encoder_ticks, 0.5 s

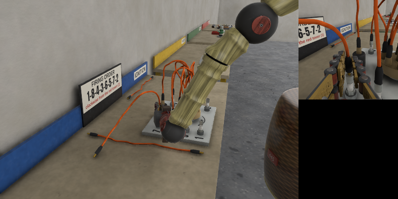R joints 10 30 94 31 -101 77 156, 541 -355 125, 9 -99 -12, -100 -9 -2, 13. Torso joints 401. Base. Camera 618 663 572, -3 -93 -37, -100 2 1
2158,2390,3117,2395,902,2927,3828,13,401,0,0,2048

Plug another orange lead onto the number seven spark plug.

2161,2412,3112,2386,897,2915,3836,0,401,0,0,2048
